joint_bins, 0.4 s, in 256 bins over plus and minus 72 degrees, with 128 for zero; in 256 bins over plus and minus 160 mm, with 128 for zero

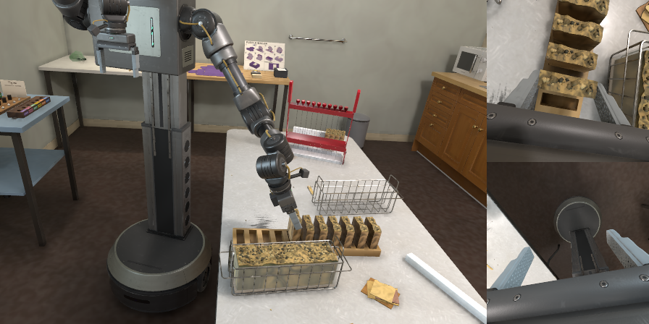R joints 129 -8 -98 121 -57 26 -137, 312 45 494, 0 0 -100, 0 -100 0, 110. L joints 8 36 17 69 -36 -85 117, 392 690 114, -14 45 -88, 96 28 0, 78. Torso joints 896. Base. Camera 1318 696 750, -88 -18 -44, -24 97 7

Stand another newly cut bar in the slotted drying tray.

128 128 128 128 128 128 128 255 128 129 125 125 131 131 128 152 128 128 128 128
